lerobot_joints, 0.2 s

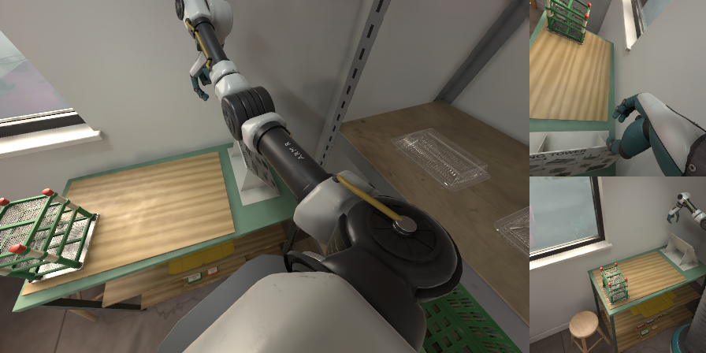R joints 83 11 38 20 -102 -43, 653 -308 434, -13 -15 -98, 76 62 -20, 36, tips 15 22 124, 23 72 125, 6 73 125, -10 40 66, -21 39 59. Torso joints 455. Base. Head -40 52. Camera 51 -54 751, 47 -40 -78, -64 -77 0
{"j1.pos": 82.6, "j2.pos": 10.9, "j3.pos": 38.2, "j4.pos": 20.3, "j5.pos": -101.8, "j6.pos": -43.2, "grip.pos": 38, "thumb_x.pos": 15.2, "thumb_y.pos": 21.5, "thumb_z.pos": 124.0, "index_x.pos": 23.4, "index_y.pos": 72.4, "index_z.pos": 125.4, "middle_x.pos": 6.1, "middle_y.pos": 72.6, "middle_z.pos": 125.5, "ring_x.pos": -10.2, "ring_y.pos": 39.9, "ring_z.pos": 65.9, "little_x.pos": -21.4, "little_y.pos": 38.9, "little_z.pos": 59.3, "t1.pos": 455.5, "forward.pos": 0.0, "left.pos": 0.0, "turn_left.pos": 0.0, "pan.pos": -40.0, "tilt.pos": 51.5}

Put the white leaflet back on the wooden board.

{"j1.pos": 82.1, "j2.pos": 11.0, "j3.pos": 38.5, "j4.pos": 20.4, "j5.pos": -102.0, "j6.pos": -44.0, "grip.pos": 38, "thumb_x.pos": 15.2, "thumb_y.pos": 21.4, "thumb_z.pos": 124.0, "index_x.pos": 23.7, "index_y.pos": 73.0, "index_z.pos": 125.4, "middle_x.pos": 6.7, "middle_y.pos": 73.3, "middle_z.pos": 125.4, "ring_x.pos": -10.3, "ring_y.pos": 39.9, "ring_z.pos": 65.9, "little_x.pos": -20.9, "little_y.pos": 38.2, "little_z.pos": 58.7, "t1.pos": 455.5, "forward.pos": -0.2, "left.pos": -0.1, "turn_left.pos": 0.0, "pan.pos": -40.0, "tilt.pos": 51.5}
